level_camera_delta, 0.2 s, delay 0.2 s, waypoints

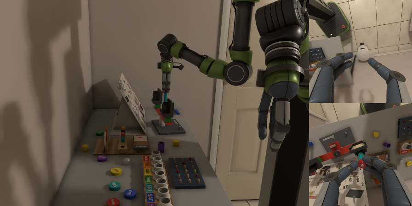R 65 320 1349, -1 100 -4, -4 -4 -100, 7, tips 0 -12 145, 12 12 146, -12 13 147. L 236 212 500, 0 100 0, -17 0 -98, 36, tips 0 27 146, 12 -26 147, -12 -26 147. Base. Camera 578, 1 28 96, 100 -2 0

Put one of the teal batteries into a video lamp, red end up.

R500511500501499499493t500510496i500493497m500490496 L500500500499500501499t500499500i500500500m500500500 B500500500
